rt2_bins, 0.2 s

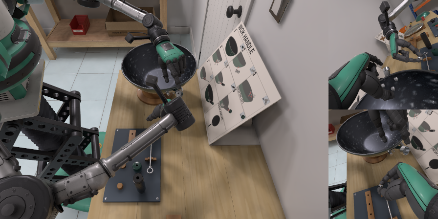R 409 -217 119, -57 30 -76, 72 63 -29, 0, tips 15 36 124, 16 56 125, 7 45 63, -10 43 56, -22 42 51. L 510 -133 174, 7 -46 -88, -16 87 -47, 56, tips 15 2 124, 15 -95 125, 6 -43 74, -10 -41 66, -22 -39 59. Base. Camera 341 -603 646, 17 60 -78, 96 -29 -1

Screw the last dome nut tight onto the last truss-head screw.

0 134 132 130 134 153 113 255 128 128 128 128 128 128 128 128 128 128 128 128 128 128 128 128 129 127 127 126 124 108 128 128 128 128 128 128 128 128 128 128 128 128 128 128 128 128 128 128
